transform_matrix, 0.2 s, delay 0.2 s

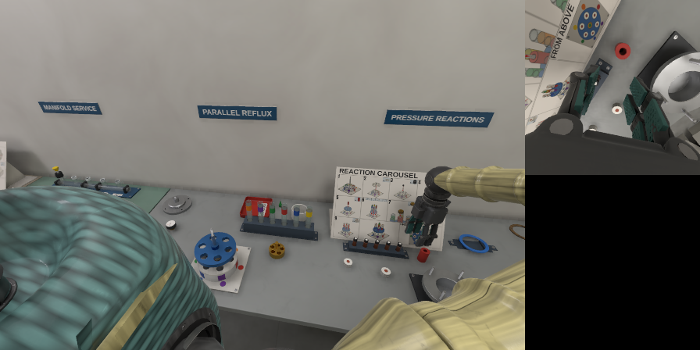R 771 -541 129, -1 1 -100, -92 -40 1, 50. Base. Camera 24 -238 789, 79 29 -54, 32 -95 -4
matrix: 0.401 -0.916 -0.011 0.771 -0.916 -0.401 0.006 -0.541 -0.010 0.008 -1.000 0.129; gripper: 0.050
base: 0.000 0.000 0.000

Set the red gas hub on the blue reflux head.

matrix: 0.377 -0.926 -0.004 0.782 -0.926 -0.377 0.000 -0.582 -0.002 0.004 -1.000 0.101
